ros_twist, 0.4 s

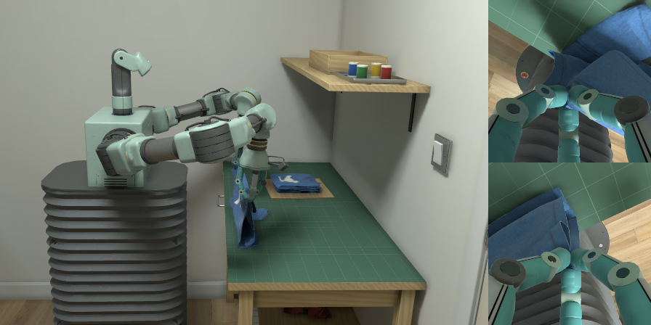R 429 -205 171, -9 -1 -100, -84 -53 8, 1, tips 0 -8 147, 5 5 148, -8 6 147. L 421 145 171, -9 0 -100, 88 -47 -8, 2, tips 0 8 147, 7 -5 148, -9 -6 146. Base. Camera 301 -1573 672, 7 96 -28, 100 -7 3

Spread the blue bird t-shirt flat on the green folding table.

right_twist: {linear: {x: -0.006, y: 0.000, z: 0.007}, angular: {x: 0.00, y: -0.03, z: 0.00}}
right_gripper: {position: 0.034}
right_thumb: {thumb_x: 0.000, thumb_y: 0.000, thumb_z: 0.000}
right_index: {index_x: 0.000, index_y: 0.000, index_z: 0.000}
right_middle: {middle_x: 0.000, middle_y: 0.000, middle_z: 0.000}
left_twist: {linear: {x: -0.008, y: 0.001, z: 0.005}, angular: {x: 0.00, y: -0.03, z: 0.00}}
left_gripper: {position: 0.032}
left_thumb: {thumb_x: 0.000, thumb_y: 0.000, thumb_z: 0.000}
left_index: {index_x: 0.000, index_y: 0.000, index_z: 0.000}
left_middle: {middle_x: 0.000, middle_y: 0.000, middle_z: 0.000}
cmd_vel: {linear: {x: 0.000, y: 0.000}, angular: {z: 0.000}}
